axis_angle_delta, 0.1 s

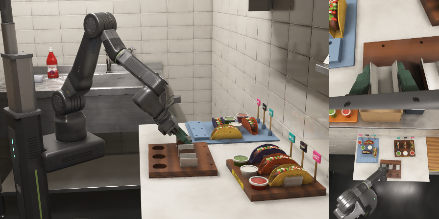R 236 -622 48, 55 -40 -73, -60 -80 -1, 44. Base. Camera -702 -1663 561, 60 75 -27, 78 -63 -2

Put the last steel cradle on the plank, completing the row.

position: 0.0 0.0 -0.2; gripper: 3.6
